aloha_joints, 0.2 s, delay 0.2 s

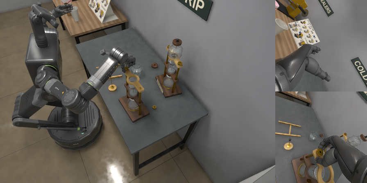R joints 128 56 -95 90 118 -74 -19, 522 -233 330, 0 0 -100, 56 83 0, 34, tips 15 22 124, 24 71 125, 6 71 125, -9 40 66, -21 39 59. L joints -7 22 110 143 91 -79 87, 199 490 369, 95 -30 12, -31 -95 7, 96, tips 15 12 123, 21 -106 124, 4 -106 125, -13 -107 122, -28 -104 102. Torso joints 179. Base. Camera 402 -1025 1138, 14 59 -79, 97 -23 0
[-0.114, 0.392, 1.918, 2.500, 1.592, -1.385, 1.515, 1.00, 0.015, 0.012, 0.123, 0.021, -0.106, 0.124, 0.004, -0.106, 0.125, -0.013, -0.107, 0.122, -0.028, -0.104, 0.102, 2.232, 0.971, -1.651, 1.574, 2.067, -1.284, -0.338, 0.36, 0.015, 0.022, 0.124, 0.024, 0.071, 0.125, 0.006, 0.071, 0.125, -0.009, 0.040, 0.066, -0.021, 0.039, 0.059, 0.179, 0.000, 0.000, 0.000]

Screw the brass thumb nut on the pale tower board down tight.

[-0.114, 0.392, 1.918, 2.500, 1.592, -1.385, 1.515, 1.00, 0.015, 0.012, 0.123, 0.021, -0.106, 0.124, 0.004, -0.106, 0.125, -0.013, -0.107, 0.122, -0.028, -0.104, 0.102, 2.112, 0.863, -1.539, 1.335, 2.258, -1.524, -0.867, 0.26, 0.015, 0.027, 0.124, 0.024, 0.066, 0.125, 0.006, 0.067, 0.125, -0.010, 0.040, 0.065, -0.021, 0.039, 0.059, 0.180, 0.000, 0.000, 0.000]
